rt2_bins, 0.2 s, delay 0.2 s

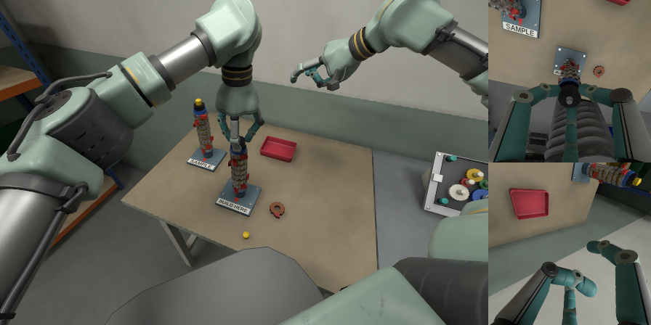R 551 -408 312, 66 24 -71, 67 24 70, 55, tips 0 28 102, 34 19 147, -35 20 147. L 467 -169 236, -1 1 -100, -1 -100 -1, 33, tips 0 24 144, 18 -14 145, -25 -10 145. Base. Head -22 45. Camera 101 -35 552, 65 -27 -71, -38 -93 0

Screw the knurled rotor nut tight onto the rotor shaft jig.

0 128 128 128 128 128 128 156 128 128 128 128 128 128 128 128 128 128 128 128 129 128 211 203 128 128 128 127 128 128 128 128 128 128 128 128 128 128
